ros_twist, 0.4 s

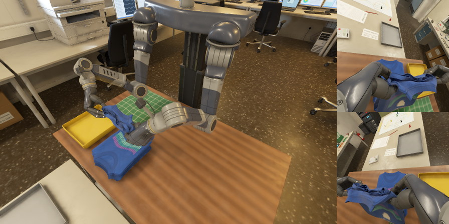R 473 -104 1002, -28 82 -50, 88 1 -48, 2, tips 13 36 126, 21 53 126, 4 53 126, -12 47 122, -28 49 109. L 471 54 1003, -26 -82 -50, -88 -1 48, 4, tips 14 -39 123, 20 -58 125, 4 -58 125, -13 -54 122, -28 -54 109. Base. Camera 729 449 1514, -58 -45 -68, -62 78 1

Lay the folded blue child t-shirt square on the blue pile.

right_twist: {linear: {x: 0.037, y: 0.000, z: -0.031}, angular: {x: -0.01, y: 0.22, z: 0.00}}
right_gripper: {position: 0.000}
right_thumb: {thumb_x: 0.000, thumb_y: 0.000, thumb_z: 0.000}
right_index: {index_x: 0.000, index_y: 0.000, index_z: 0.000}
right_middle: {middle_x: 0.000, middle_y: 0.000, middle_z: 0.000}
right_ring: {ring_x: 0.000, ring_y: 0.000, ring_z: 0.000}
right_little: {little_x: 0.000, little_y: 0.000, little_z: 0.000}
left_twist: {linear: {x: 0.037, y: 0.004, z: -0.031}, angular: {x: 0.00, y: 0.21, z: -0.01}}
left_gripper: {position: 0.000}
left_thumb: {thumb_x: 0.000, thumb_y: 0.000, thumb_z: 0.000}
left_index: {index_x: 0.000, index_y: 0.000, index_z: 0.000}
left_middle: {middle_x: 0.000, middle_y: 0.000, middle_z: 0.000}
left_ring: {ring_x: 0.000, ring_y: 0.000, ring_z: 0.000}
left_little: {little_x: 0.000, little_y: 0.000, little_z: 0.000}
cmd_vel: {linear: {x: 0.000, y: 0.000}, angular: {z: 0.000}}
